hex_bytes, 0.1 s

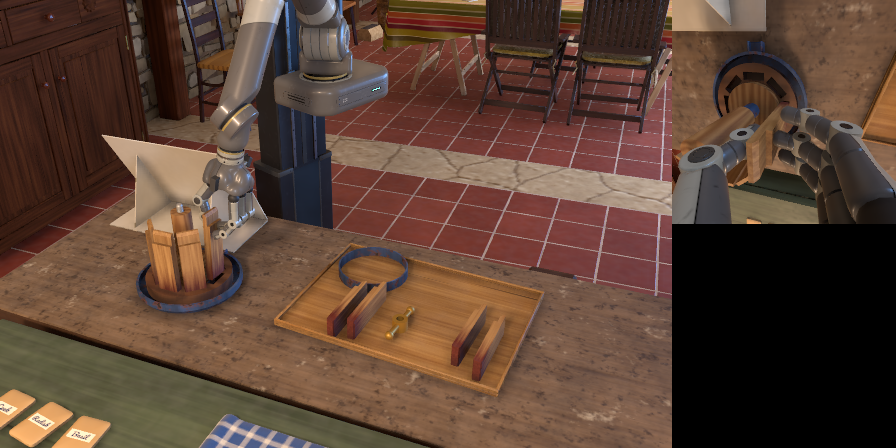R -284 779 1401, -20 98 2, 89 19 -40, 11, tips 0 -39 177, 30 4 174, 0 -4 167, -30 4 174. Base. Camera 957, -1 49 87, 100 2 0

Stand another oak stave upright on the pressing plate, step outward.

805806814800800800FFF800800800800800800800800800800800800800800800
